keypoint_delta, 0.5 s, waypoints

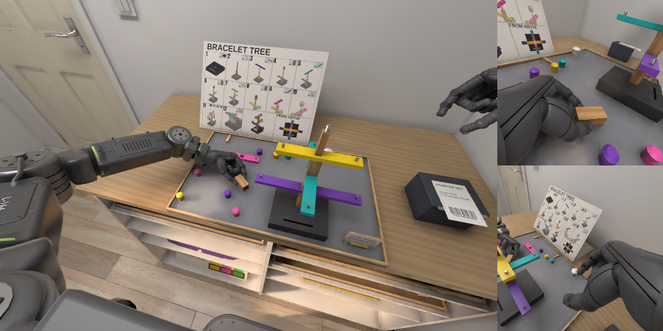R 344 197 285, -49 87 -9, -18 0 98, 21, tips 13 16 105, 12 63 105, 6 37 62, -9 34 55, -18 33 50. L -29 465 369, 50 57 -65, -80 0 -60, 7, tips 12 -27 104, 14 -56 105, 5 -37 54, -8 -34 49, -18 -34 44. Base. Camera 495, 0 74 67, 100 0 0

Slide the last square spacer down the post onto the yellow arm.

R500500499498500506501500497t500500500i500500501m500500499r500500500l500500500 L550346481480566570472558555t502489497i501512497m500499499r500499499l500500500 B500500500
